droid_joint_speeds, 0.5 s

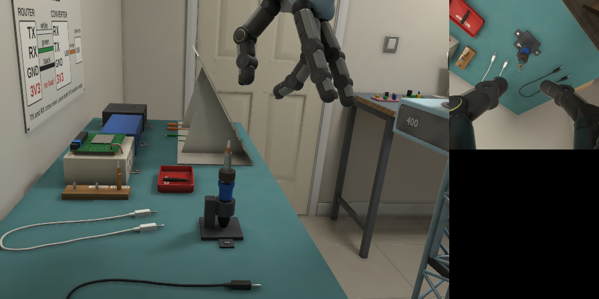R joints 80 7 92 133 164 -32 76, 543 62 1112, 28 3 -96, -59 80 -14, 44, tips 0 -35 176, 30 124 157, 0 33 178, -30 122 160. Torso joints 522. Camera 717 628 1186, -19 -93 -31, -98 18 6

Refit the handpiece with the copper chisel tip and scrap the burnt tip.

done
